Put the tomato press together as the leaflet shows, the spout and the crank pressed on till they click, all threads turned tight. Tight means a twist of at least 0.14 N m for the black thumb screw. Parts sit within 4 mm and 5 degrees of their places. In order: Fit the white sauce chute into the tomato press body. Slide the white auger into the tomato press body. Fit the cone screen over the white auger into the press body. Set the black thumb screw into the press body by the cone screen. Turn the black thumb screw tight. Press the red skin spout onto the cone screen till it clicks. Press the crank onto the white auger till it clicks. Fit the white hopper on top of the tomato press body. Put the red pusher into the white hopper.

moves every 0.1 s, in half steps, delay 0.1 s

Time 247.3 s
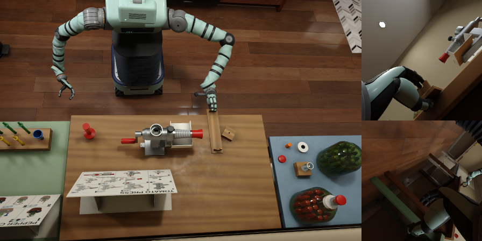C567 R363957464482516403598507483057t513505605i517574605m504574605e367880535 L590853404508517402499598517035t512485604i518436606m503438606e614839513

Lt500501500i500506500m500501499
Lt501492499i500505499m500504499
Lt502475492i499515495m501508496
Lt505460482i499524490m501514494
Lt505460479i499526488m501514494
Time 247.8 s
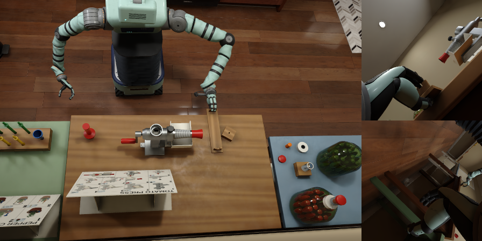C567 R363957464482516403598507483057t513505605i517574605m504574605e367880535 L590853404508517402499598517026t513481604i518442605m503443605e614839513

Lt506463481i500526489m500511497
Lt504470484i500517493m500512496
Lt505470483i499515495
Lt505468482
hold
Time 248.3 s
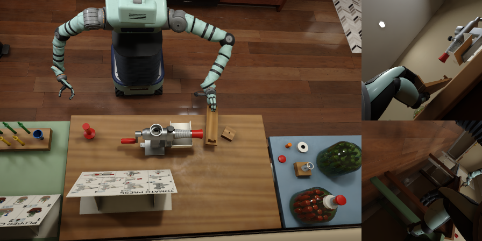C567 R363957464482516403598507483057t513505605i517574605m504574605e367880535 L590853404508518402499598518005t513471602i515454601m504452602e614838513

hold
B499500500
B492500500
B479500500
B465500500
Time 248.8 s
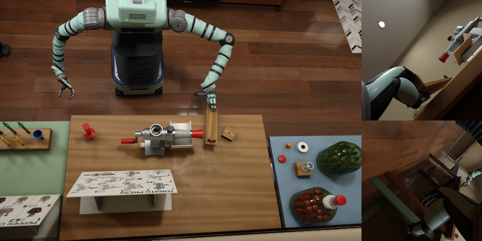C567 R363957465482516403598508483057t513505605i517574605m504574605e367880536 L590854405508518402499598518005t513470602i516454602m504452602e614838515

B453500500
B446500499
Lt504468482i501514494m500510495 B443500499
B444500500
B449499500
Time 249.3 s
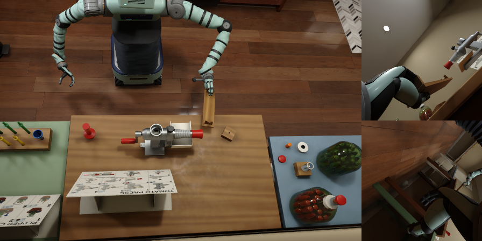C567 R360957491482516403598507483057t513505605i517574605m504574605e364880562 L587853431508517402499598517005t513471602i516454602m504452602e611838540

B459499499
Li499513495 B471500500
B486500500
Li499512495m500511494 B493497497
B487490491
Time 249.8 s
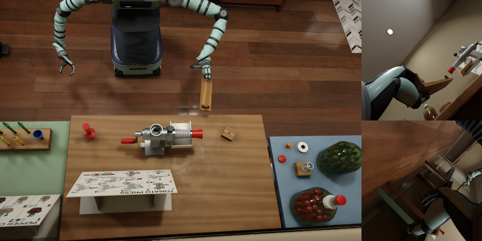C567 R357957511482516403598507483057t513505605i517574605m504574605e361880582 L584853451508517402499598517005t512470602i516454602m504453601e607839559

Li501514494 B474481484
B464474478
L494482511497500500500 B457470475
L499498501 B455468473
B457469473
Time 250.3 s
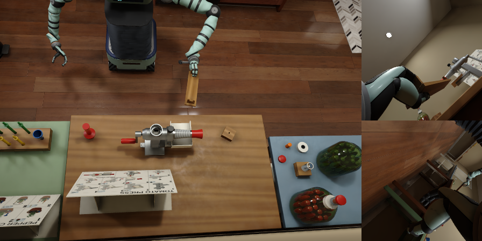C567 R339957533476516404597507476057t513505605i517574605m504574605e347880603 L561852458501517401500599517004t512471602i515454601m502453601e592838565

B463473477
B471479483
B483488489
Lt504468482i502513495m502511494
hold
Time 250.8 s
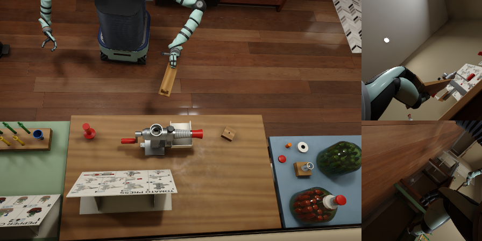C567 R318957560468516407595507469057t513505605i517574605m504574605e332880629 L533852468493517402501599517004t512471602i515454601m502453601e573839572

hold
Lt503468482i500511496
L498488507
Lm504511493
hold
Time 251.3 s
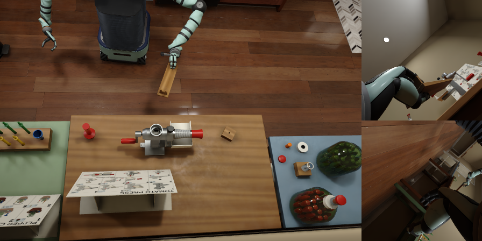C567 R318957560468516407595507469057t513505605i517574605m504574605e332880629 L534853468494517402501598517004t512471602i516454602m501453601e573838572

hold
hold
L503510506503500500500
L505526509506498503500
L507532510507498504500m498512493
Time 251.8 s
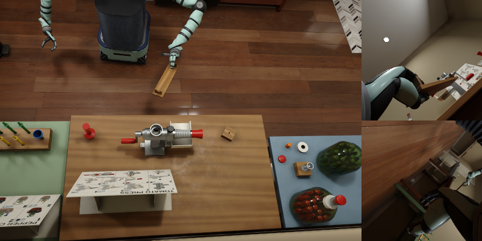C567 R318957560468516407595507469057t513505605i517574605m504574605e332880629 L534854468494519402501598518004t510471602i516455602m506453600e573839572

L507534510510498504500
L510548510513498507500
L514566509517496512500
L517574506519494517500t506468482i501509497
L518574507521492522500
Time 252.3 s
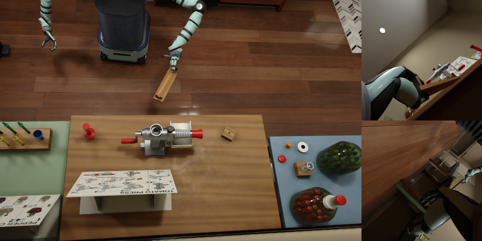C567 R318957560468516407595507469057t513505605i517574605m504574605e332880629 L537868470494529405494595530004t510471602i516455602m507454600e573843574

L520572506519490523500t507468481i500508497m498513492
L517568503517490523500
L517564503515490524500e489528491
L518560502514490526500
L517554500514488526500t509467481m501512493
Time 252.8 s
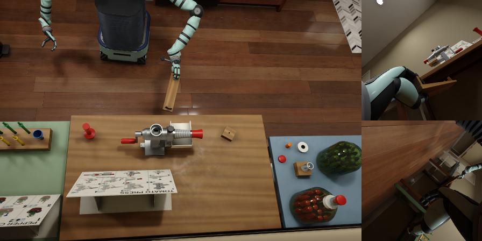C567 R318957560468516407595507469057t513505605i517574605m504574605e332880629 L543892471494546411468583545004t509471602i517455602m503454600e570852573

L516552502512488527500
L514550503511488526500
L514548503511488526500m499513492
L513548502509488527500
L511546503508488528500
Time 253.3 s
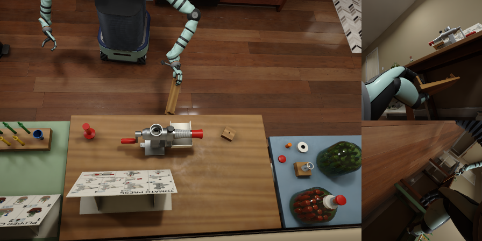C567 R318957560468516407595507469057t513505605i517574605m504574605e332880629 L546906471491553416446568549004t510471602i517455602m506454600e568858573

L510544504508488528500m501511493
L508544503508488528500
L507544504507488527500
L506544506505488528500
L503542506505488528500
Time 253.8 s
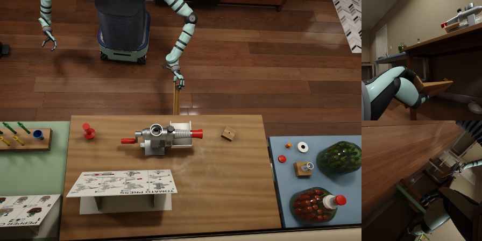C567 R318957560468516407595507469057t513505605i517574605m504574605e332880629 L549920472485556418424547546004t511471602i517454602m503454599e564865572

L500542506505488528500e482518493
L497542508505488528500
L496542510505490528500
L494544511505490528500
L493542510505488528500
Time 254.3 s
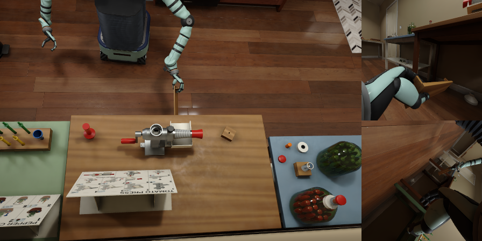C567 R318957560468516407595507469057t513505605i517574605m504574605e332880629 L548933473478555419410521538004t511471602i517454602m503454599e560871572

L488542511505488528500
L487542512502488528500
L486542514502488528500
L481542515504488530500
L480542517502488528500
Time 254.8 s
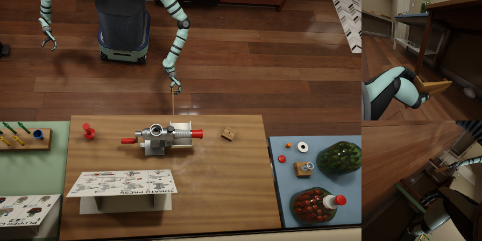C567 R318957560468516407595507469057t513505605i517574605m504574605e332880629 L544947477472551419404490527004t511471602i517454602m503454599e553879573

L478542518504488527500
L476542518504488527500
L471540519502488528500
L469540519502488528500
L467540521504488530500
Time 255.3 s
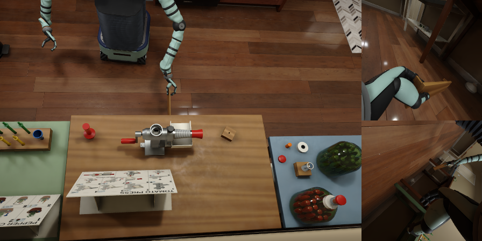C567 R318957560468516407595507469057t513505605i517574605m504574605e332880629 L537960481468545417408464515004t512471602i517454602m503454599e546886574

L464540523504488530500
L463540525502488528500
L460540525504488527500
L457538525504488527500
L458534526502488526500
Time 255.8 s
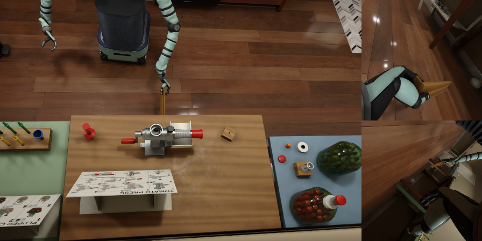C567 R318957560468516407595507469057t513505605i517574605m504574605e332880629 L528971487467540415419442504004t512471602i517454602m503454599e539892576

L461530523502488523500
L473520518502492517500
L483510511501496510500
L490502507500498506500
L496498504500498503500
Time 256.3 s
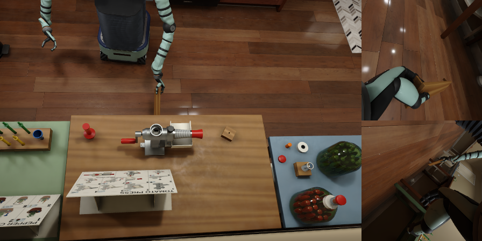C567 R318957560468516407595507469057t513505605i517574605m504574605e332880629 L519979492468536412431428496004t512471602i517454602m503454599e532896579

L497498503
L497498503t507467480m501511494
L497498503500500503500e497496491
Le497496491
L499498501m500513493
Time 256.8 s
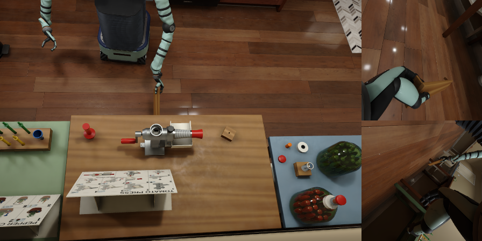C567 R318957560468516407595507469057t513505605i517574605m504574605e332880629 L518979492468536412433426495004t513471602i517454602m505454599e531895578

L497500503499498501500
L497498503
L499498504m501511494
L497498503500500503500
hold
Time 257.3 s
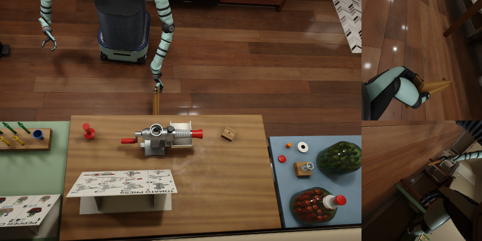C567 R318957560468516407595507469057t513505605i517574605m504574605e332880629 L517980493468535412434425494004t513470602i517454602m504454599e530896578

L499496501m500512492
L500496503
hold
hold
hold
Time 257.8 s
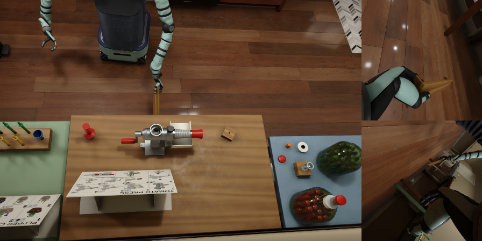C567 R318957560468516407595507469057t513505605i517574605m504574605e332880629 L517980493468535412434425494004t514470602i517454602m504454599e530896579

hold
hold
L500494500
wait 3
Le493506501
L500496500t504468481e481514515
Le470520523
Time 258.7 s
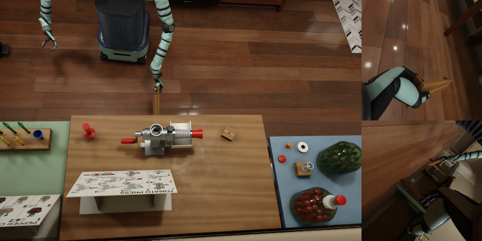C567 R318957560468516407595507469057t513505605i517574605m504574605e332880629 L517980493468535412434425494004t514470602i517454602m504454599e530896579

Le466518525
Le463516522
Le461516518
Le462514515
L501496501
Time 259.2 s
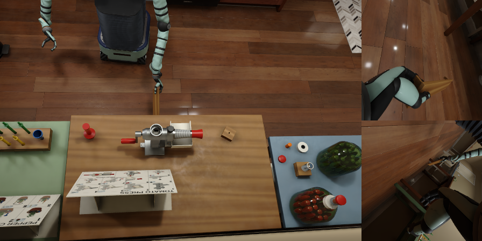C567 R318957560468516407595507469057t513505605i517574605m504574605e332880629 L516980493467535412434425494004t514470602i517454602m504454599e522901585

Le484504501
hold
Lt503468481
hold
hold
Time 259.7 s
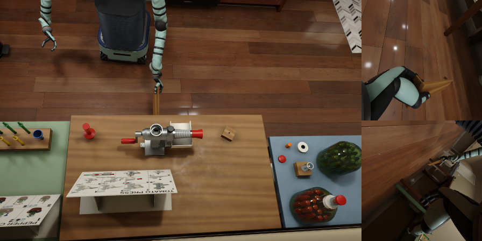C567 R318957560468516407595507469057t513505605i517574605m504574605e332880629 L517980493468535412434425494004t513470602i517454602m504454599e519902587

B503500500
B509501500
B515502499
B522502499
B528502499
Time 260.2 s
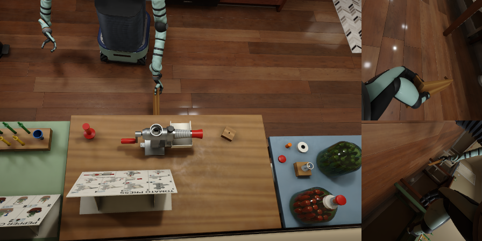C567 R318957556468516407595507469057t513505605i517574605m504574605e332880625 L517980489468535412434425494004t513470602i517454602m504454599e519902583

B533503499
B538504498
B544504498
B549504498
B554505498
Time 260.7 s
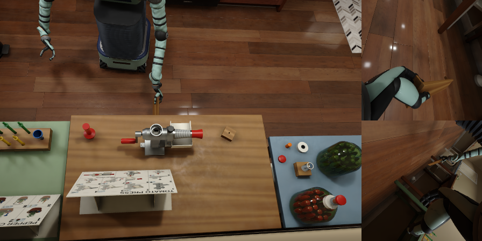C567 R319957538468516407595507468057t513505605i517574605m504574605e333880607 L517980469467535412434425495004t513470602i517454602m504454599e519902563

B558505497
B560505497
B563506498
B567506498
B569506497
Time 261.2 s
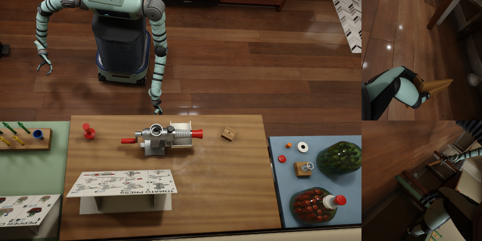C567 R319957506467516407594507467057t513505605i517574605m504574605e335880575 L517980436466535413434425495004t513470602i517454602m504454599e520902530

B570506497
B571507497
B571507497
B571506497
B570506497
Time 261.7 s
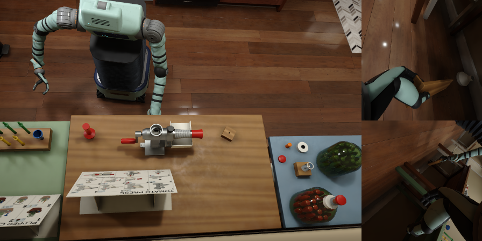C567 R320957464466516408594507466057t513505605i517574605m504574605e336880530 L516980392465535413434425496004t513470602i517454602m504454599e521902482

B570506497
B568506497
B564506497
B561506497
B558505498
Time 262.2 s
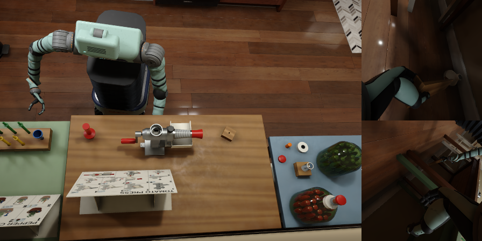C567 R320957428464516408593507465057t513505605i517574605m504574605e337880494 L515980353464535413434425497004t513470602i517454602m504454599e521902444

B555505498
Lt503468480i500510496 B551505498
B546504498
B540503498
B535503499
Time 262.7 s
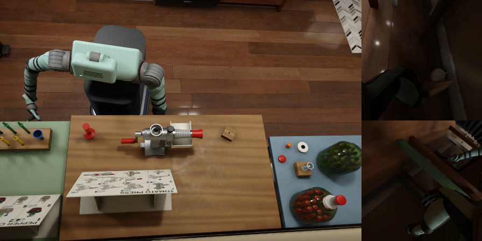C567 R320957403464516408593507465057t513505605i517574605m504574605e337880472 L515980326464535414434425497004t513470602i518454602m504454599e521902421

B529503499
Li499509497 B524502499
B518502499
B511501499
hold
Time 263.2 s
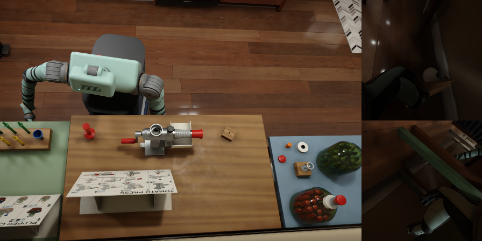C567 R319957388463516408593507464057t513505605i517574605m504574605e337880457 L514980311463535414434425498004t512470602i518454603m504453599e521902405

hold
hold
hold
hold
hold
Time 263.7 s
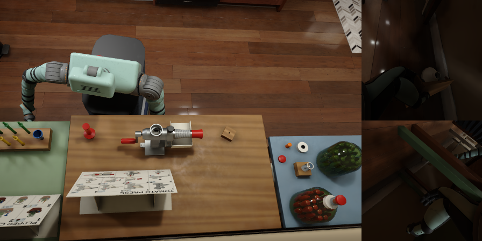C567 R319957387463516408593507464057t513505605i517574605m504574605e337880456 L514980310463535414434425498004t512470602i519453603m504453599e521902404

hold
L510500502501500496500
L520506500502498493500
L523508500503498492500
L524508502503498492500
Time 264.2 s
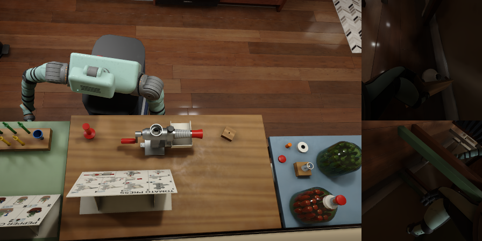C567 R319957387463516408593507464057t513505605i517574605m504574605e337880456 L516982310465537414431427496004t512470602i519453603m504453599e520902402

L524506502503496492500
L521506502503496492500
L520504500503498492500
L517504500502498493500
L513500502501498496500
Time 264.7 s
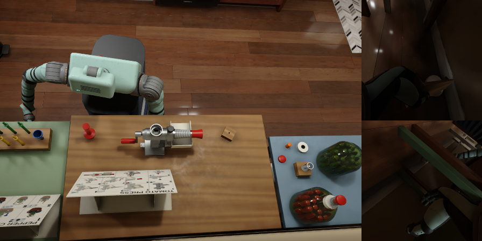C567 R319957387463516408593507464057t513505605i517574605m504574605e337880456 L522985310470543415426433492004t512470602i519453603m504453599e519901398

L506498503
hold
hold
hold
L500498500
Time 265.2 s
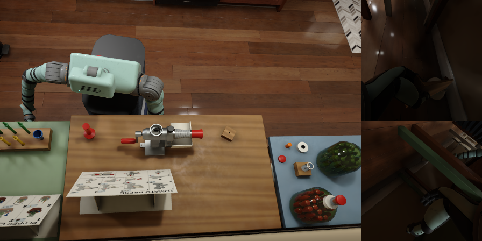C567 R319957387463516408593507464057t513505605i517574605m504574605e337880456 L524986310471544415425434491004t512470602i519453603m504453599e519901398

L501502501500500500500
L501502501501500499500
L501502501
L503502503
L501502504
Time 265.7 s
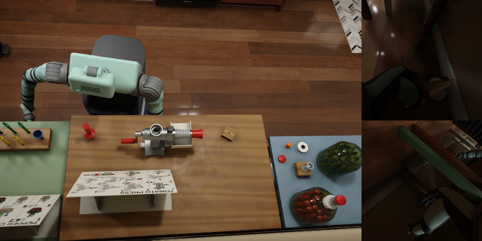C567 R319957387463516408593507464057t513505605i517574605m504574605e337880456 L524987310472545415425435491004t512470602i519453603m504453599e517900395

L500502503
L501498501500500500500
L501496501
hold
hold
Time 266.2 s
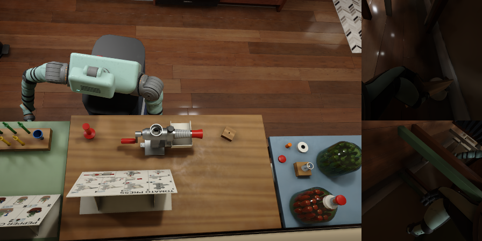C567 R319957387463516408593507464057t513505605i517574605m504574605e337880456 L524989310472545416425435490004t512470602i519453603m504453599e516900394

hold
L500498506
L500500508
L501500510500500500500
L501500510
L501502510
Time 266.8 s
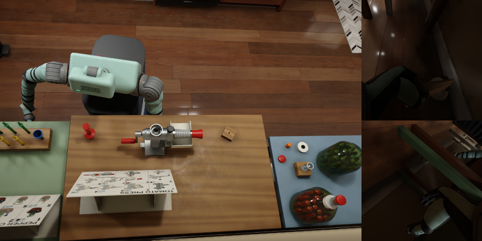C567 R319957387463516408593507464057t513505605i517574605m504574605e337880456 L524990312471546416425435490004t512470602i519453603m504453599e516900394

L501502510
L500500511
L500500511
L500498514
L500496517
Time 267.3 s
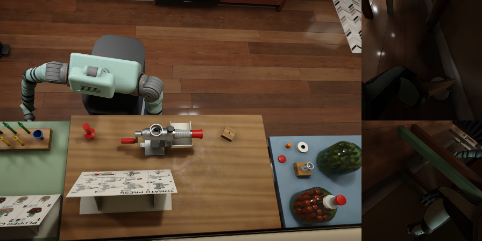C567 R319957387463516408593507464057t513505605i517574605m504574605e337880456 L524991314471545416425435491004t512470602i519454603m504453599e515900395

L500496517
L498498518t506468480m500513492
L498496518
L500496517
L501498516
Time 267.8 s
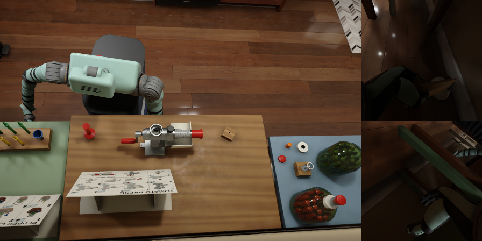C567 R319957387463516408593507464057t513505605i517574605m504574605e337880456 L524991319472545416425435490004t512470602i519454603m503453599e517902403

L500498514
L500498511
hold
L500496503
hold
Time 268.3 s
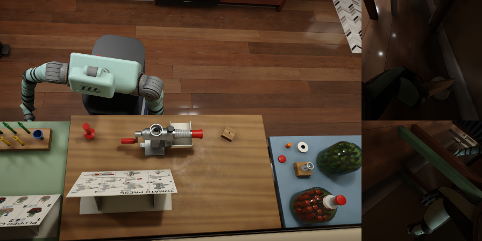C567 R319957387463516408593507464057t513505605i517574605m504574605e337880456 L524991321471545416425435491004t512470602i519453603m503453599e517903406

hold
hold
L503490497
L501482496
L500478494
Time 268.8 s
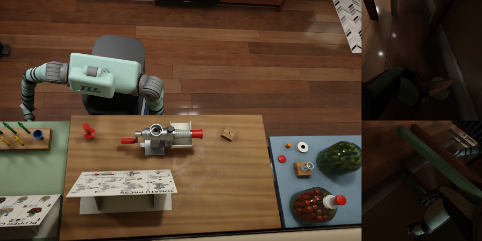C567 R319957387463516408593507464057t513505605i517574605m504574605e337880456 L524990321472545416425435491004t512470602i519453603m503453599e518903406

L500478494501500501500
L497478491501496507500
L493480490500492514500
L490484484498492516500
L488488481498492516500
